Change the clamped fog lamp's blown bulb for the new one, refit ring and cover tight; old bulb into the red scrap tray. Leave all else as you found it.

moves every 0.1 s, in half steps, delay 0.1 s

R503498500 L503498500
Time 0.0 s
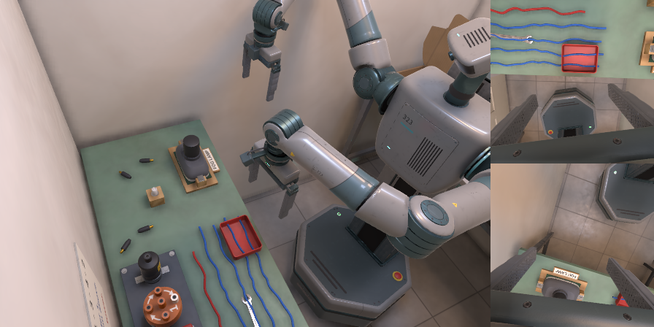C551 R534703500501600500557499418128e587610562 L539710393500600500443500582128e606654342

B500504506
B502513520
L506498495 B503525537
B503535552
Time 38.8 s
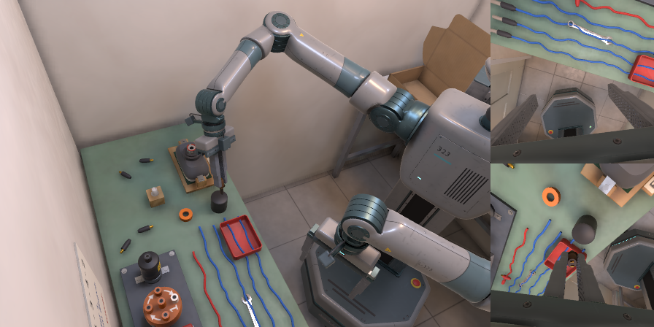C551 R509738419516590460567520571017e546657515 L573710339500600500424500565128e651654306

R574546386479558454500
R563550404483550459500
R543544434488534471500
R527532458492522481500
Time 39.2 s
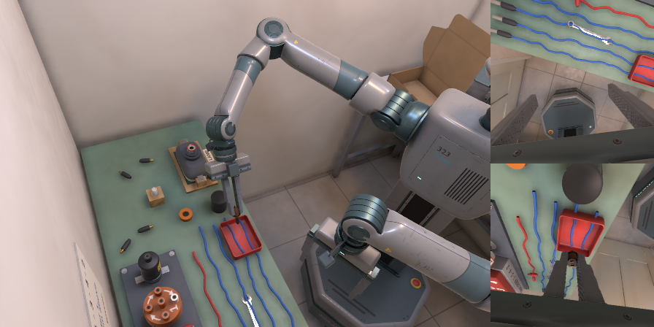C551 R521748398523579443592503540017e541660507 L573710339500600500424500565128e651653306

R513516481
R508506493
hold
hold
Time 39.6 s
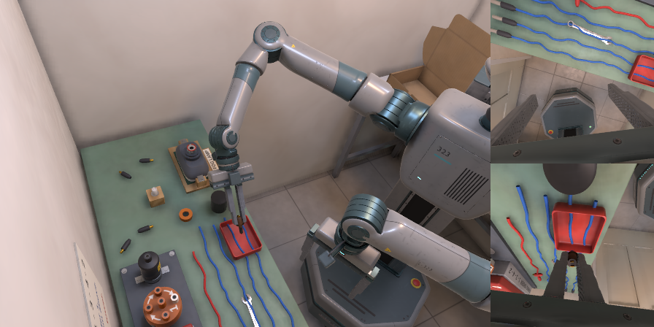C551 R523750396523576440593500536017e540661506 L573710339500600500424500565128e651653306

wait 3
R501496502
hold
R501498502
hold
hold
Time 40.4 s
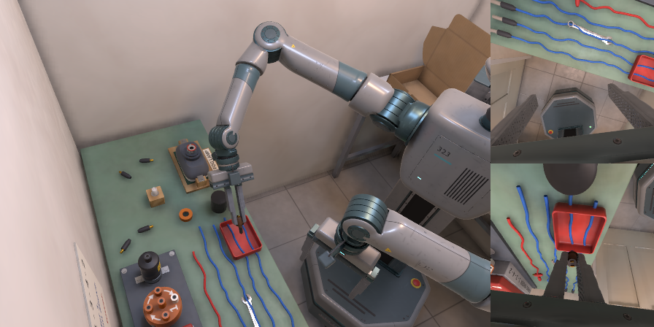C551 R522751396523577440593500536017e540661506 L573710339500600500424500565128e651653306

R503496500
hold
R504500499
R507510499
R510526499
R511544498
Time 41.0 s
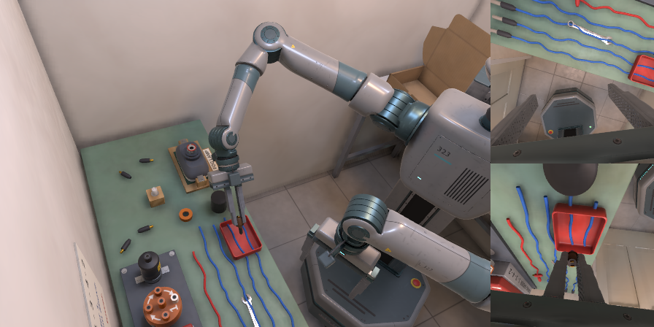C551 R523751396523577440593500536017e539661505 L573710339500600500424500565128e651653306

R511552498
R509552498
R504540499
R504526502
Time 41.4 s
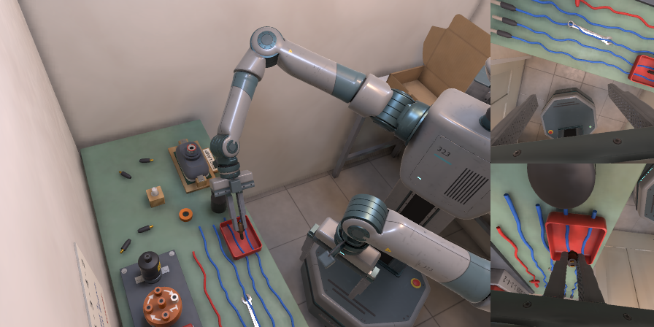C551 R524760395523577440593500536017e538664503 L573710339500600500424500565128e651653306

R503512500
R504504502
hold
hold
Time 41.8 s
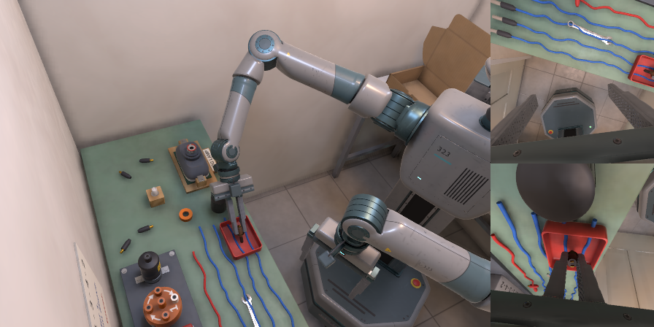C551 R524764395523577440593500536017e537666501 L573710339500600500424500565128e651653306

R503496500500500500523
hold
hold
hold
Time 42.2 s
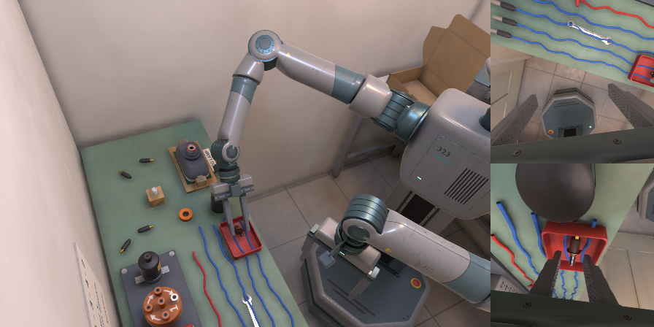C551 R524764395523577440593500536040e537666501 L573710339500600500424500565128e651653306

R501496502
R501486502e500490497
R501472502
R500448503
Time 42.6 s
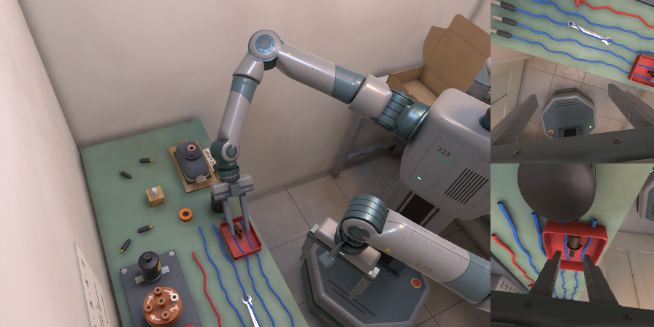C551 R524763395523576440593500536040e537664502 L573711339500600500424500565128e651654306

R492432507504500502500
R472430516508500503500
R444440527517500507500e504452486
R410464543523500509500e496448464
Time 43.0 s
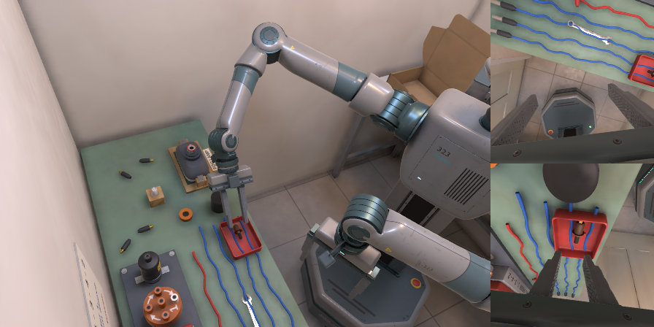C551 R519752398522579443593500536040e539659504 L573710339500600500424500565128e651654306

R385482554532500512500
R371494561536500514500
R363496565537500516500
R360496568537500516500e477472406
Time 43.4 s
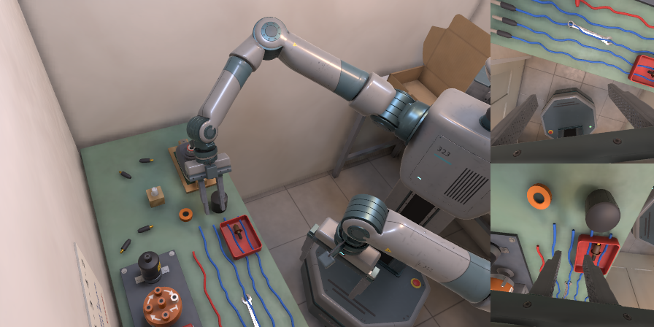C551 R500750406517589458593500536040e538652496 L573711339500600500424500565128e651653306

R360496568537500516500e477480396
R360496568538500517500
R362496566538500517500
R369496563537500516500
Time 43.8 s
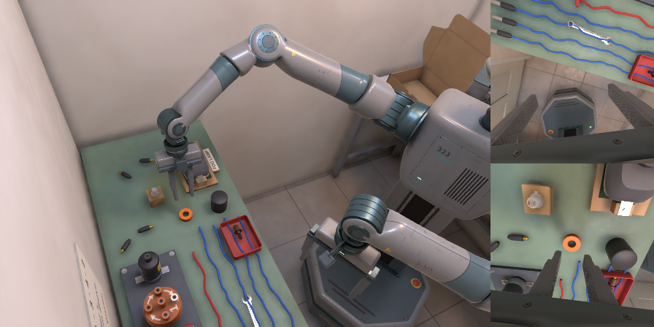C551 R472749420508598481593500536040e533649476 L573710339500600500424500565128e651653306

R382496556533500514500
R410496546526500512500
R440498531518500508500
R470498518
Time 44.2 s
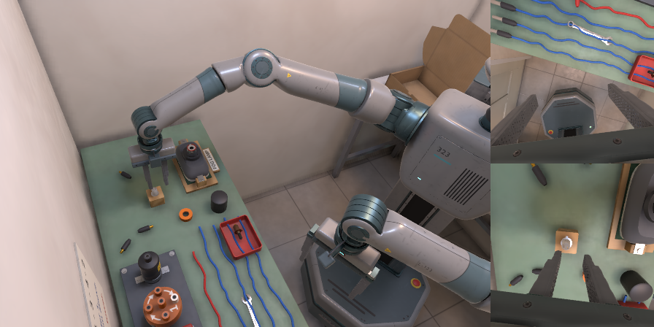C551 R454749428502600498593499536040e529656461 L573711339500600500424500565128e651653306

R488498508504500505500
hold
hold
hold
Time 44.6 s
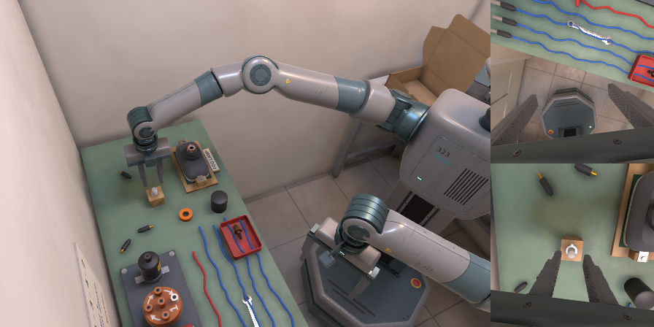C551 R452749429500600499593500536040e529657460 L573710339500600500424500565128e651653306

hold
R504496502 L503502500
Re500510487 L504508502e494514505
Re501516486 L504516502e494522505
R504494499e502522487 L503524500e494532505
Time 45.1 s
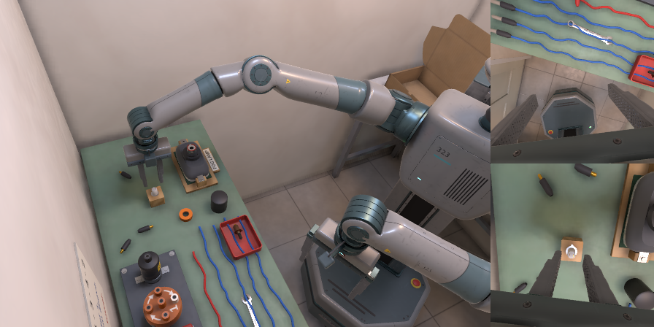C551 R452749429500600500593500536040e529657459 L573712339500600500424500565128e651655306

Re501528492 L503530500e495536504
Re502530493 L503538500e495542504
Re502534493 L503542500e495548504
Re503536492 L503546500e495552504
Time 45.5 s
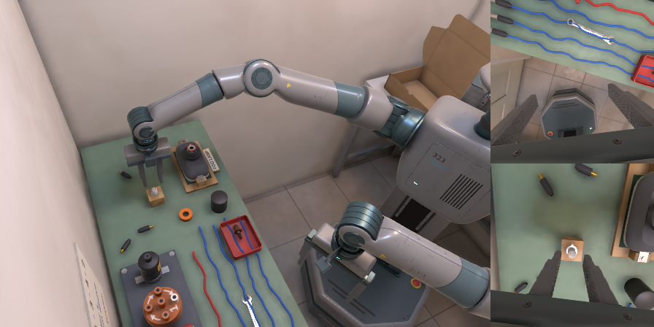C551 R452749429500600499593500536040e530661459 L573719339500600500424500565128e651662306

Re502538490 L503546500e495554504
Re504538489 L504548502e495552504
Re502540487 L503546500e495550504
Re502538487 L503542500e495548504
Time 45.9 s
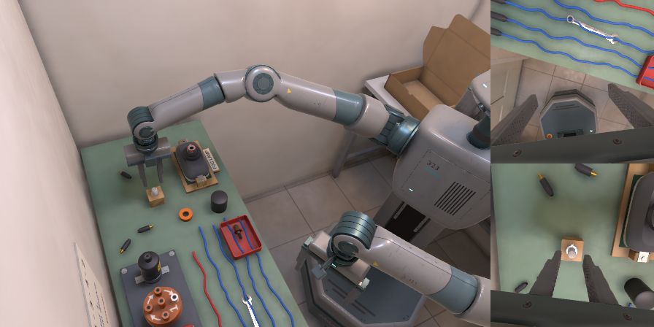C551 R452749429500600499593500536040e531664460 L573727339500600500424500565128e651668306

R504498502e500536487 L503536500e495544504
R504498502e500532487 L503532500e494538502
Re500528487 L503526500e495532504
R506498500 L503518500
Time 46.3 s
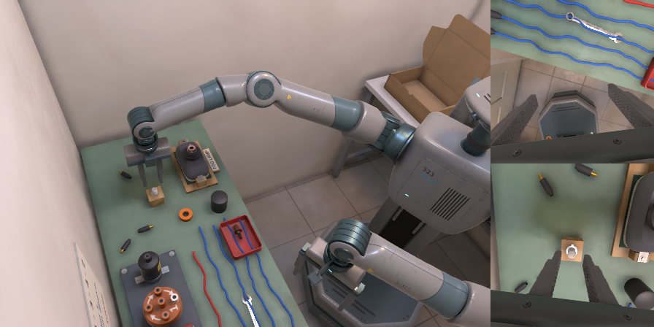C551 R452749429500600499593500536040e532670459 L573734339500600500424500565128e651677306

L504510502
L504502502
hold
hold
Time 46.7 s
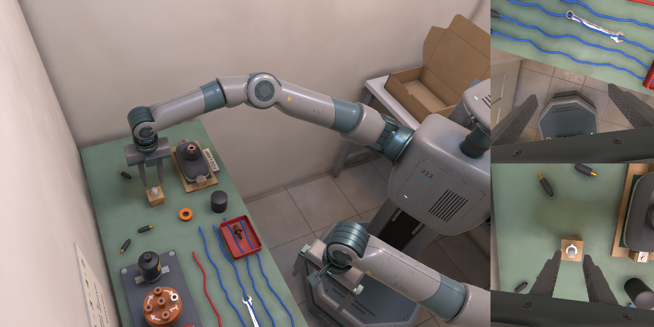C551 R452749429500600499593500536040e532670459 L573735339500600500424500565128e651678306

R504506499500500500496
R504516499
R506534498
R506546498
R505550496503500500500
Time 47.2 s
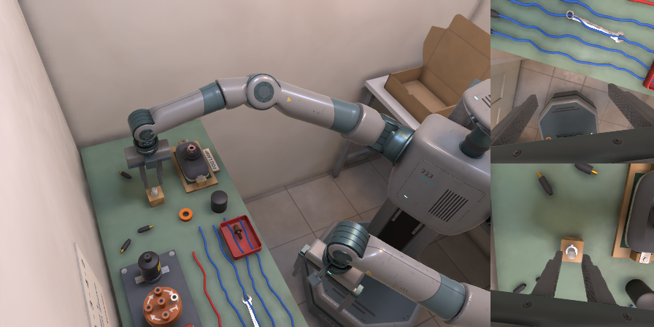C551 R452753429500600500593500536036e531672459 L573735339500600500424500565128e651678306

R503546497
R503534497
R506520500
R504508502
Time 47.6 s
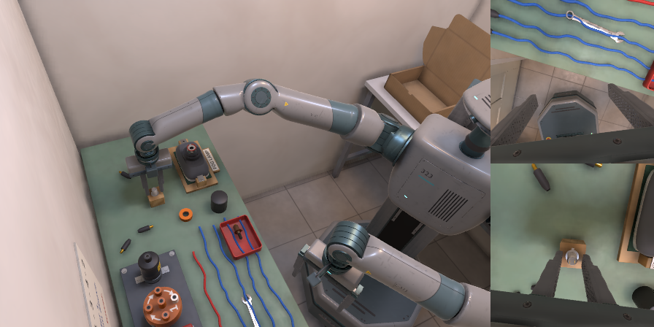C551 R452761428500600501593499536036e530676458 L573735339500600500424500565128e651678306

hold
hold
hold
R504496499498500501464
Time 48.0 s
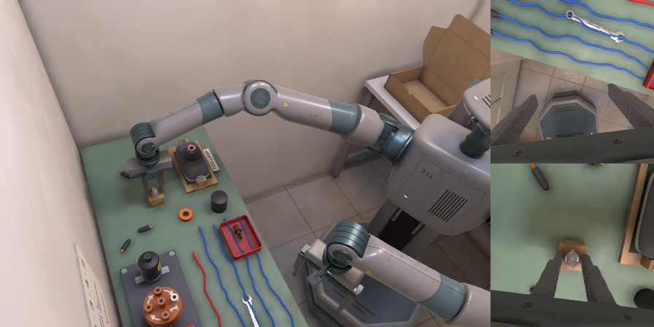C551 R452762428500600501593500536036e530676458 L573735339500600500424500565128e651678306

hold
hold
hold
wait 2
R504488502
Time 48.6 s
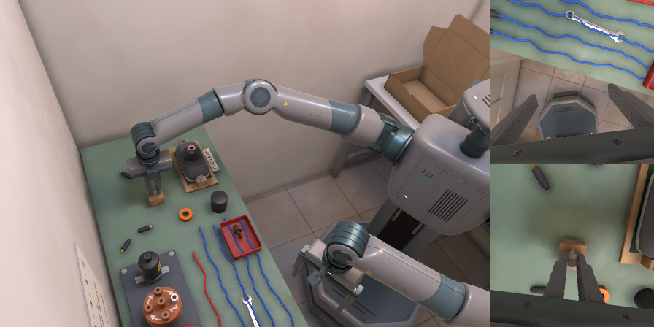C551 R452762428500600500593500536017e530676459 L573735339500600500424500565128e651678306

R504478502
R504460502
R507444502
R512428508
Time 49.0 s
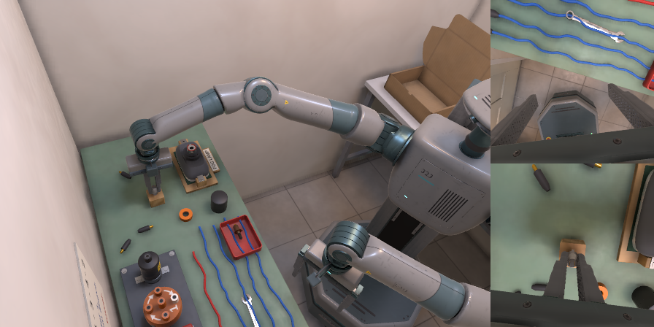C551 R452758428500600500593500536017e531674459 L573735339500600500424500565128e651678306

R521420521502502499500
R536416545
R550416568e534440576
R564420587500502500500e545434604
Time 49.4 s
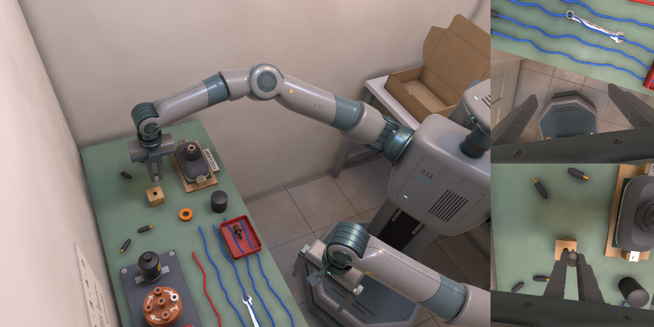C551 R457742435500600501593500536017e535663469 L573736339500600500424500565128e651678306

R575426599499504498500e551446620
R580440605e548482641
R581454607e541526652
R575476602502502499500e536550643
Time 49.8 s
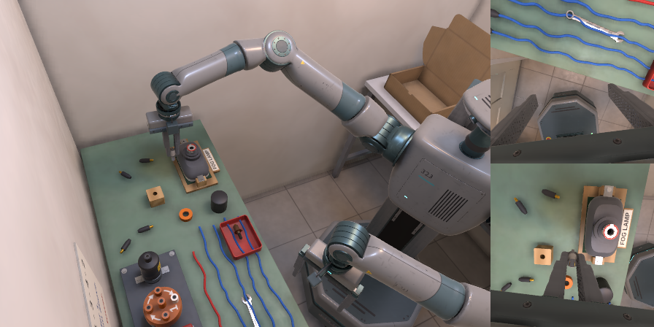C551 R470731452499600499594501534017e545658495 L573735339500600500424500565128e651679306

R565490591
R550502568
R537506542503502497500
R521506521
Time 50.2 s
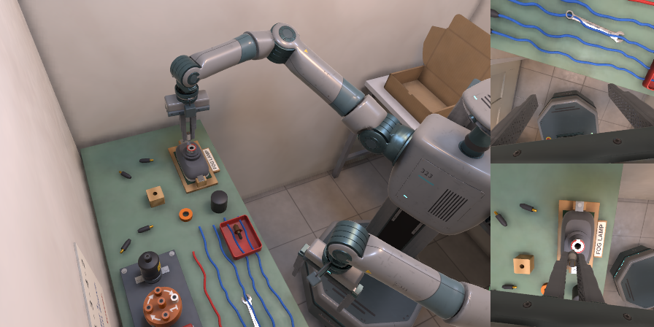C551 R479731465500600500594500533017e551666513 L573735339500600500424500565128e651679306

hold
hold
hold
hold
R503504500498498501500
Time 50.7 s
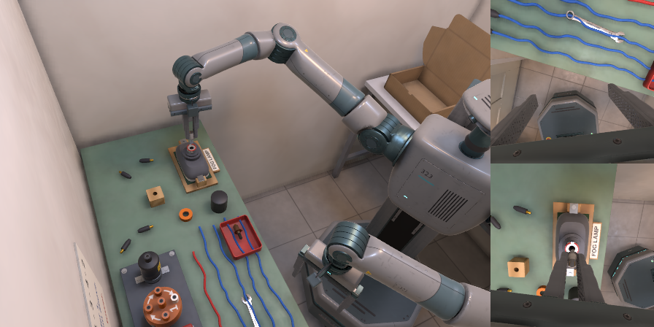C551 R480732467501600501594499533017e551666513 L573735339500600500424500565128e651679306

R501512502
R501526502498496501500
R501536502498496501500
R504544502
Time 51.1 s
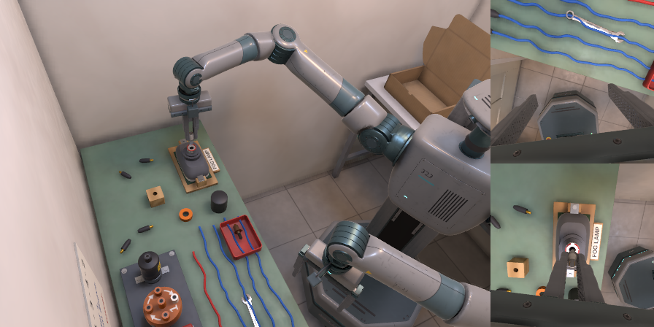C551 R480735467500600500594500534017e551669515 L573735339500600500424500565128e651679306

R504546502
R503540500
R503530500
R503518500
